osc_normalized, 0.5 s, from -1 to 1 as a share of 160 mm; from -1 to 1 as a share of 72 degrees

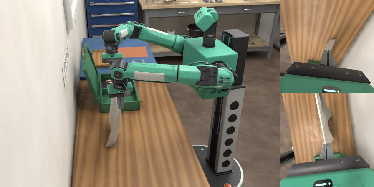R 649 74 312, 4 33 -94, 99 -13 0, 2. L 669 350 282, -1 -18 -98, 100 -5 -1, 2. Base. Camera 913 1648 1064, -22 -85 -48, -97 26 -1

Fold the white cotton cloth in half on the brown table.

[-0.465, 0.060, -0.371, 0.000, 0.000, 0.000, 1.00, -0.504, 0.057, -0.271, 0.000, 0.000, 0.000, 0.96, 0.000, 0.000, 0.000]
